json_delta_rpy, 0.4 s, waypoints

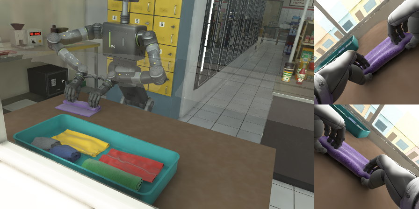R 449 -63 825, 29 11 -95, 93 21 31, 22, tips 15 28 124, 21 64 126, 4 65 125, -13 64 122, -28 66 109. L 436 85 827, 30 -7 -95, -95 7 -31, 21, tips 15 -28 124, 21 -64 125, 4 -65 125, -13 -64 122, -28 -66 109. Base. Camera 1576 1057 1463, -84 -39 -38, -46 89 9

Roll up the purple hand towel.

{"right": {"position": {"x": 5.7, "y": 1.7, "z": -0.2}, "rotation": {"roll": 0.0, "pitch": 0.2, "yaw": -0.1}, "grip": 0.01, "thumb": {"thumb_x": -0.8, "thumb_y": 5.9, "thumb_z": 0.2}, "index": {"index_x": 0.0, "index_y": -9.1, "index_z": 0.2}, "middle": {"middle_x": 0.0, "middle_y": -7.2, "middle_z": 0.4}, "ring": {"ring_x": 0.0, "ring_y": -8.1, "ring_z": 0.1}, "little": {"little_x": -0.1, "little_y": -8.2, "little_z": 0.0}}, "left": {"position": {"x": 6.0, "y": -0.5, "z": -0.2}, "rotation": {"roll": 0.0, "pitch": 0.1, "yaw": 0.0}, "grip": 0.00, "thumb": {"thumb_x": -0.9, "thumb_y": -5.4, "thumb_z": 0.8}, "index": {"index_x": 0.1, "index_y": 8.5, "index_z": 0.2}, "middle": {"middle_x": 0.0, "middle_y": 6.9, "middle_z": 0.6}, "ring": {"ring_x": 0.5, "ring_y": 8.1, "ring_z": -0.5}, "little": {"little_x": -0.1, "little_y": 8.2, "little_z": 0.0}}}
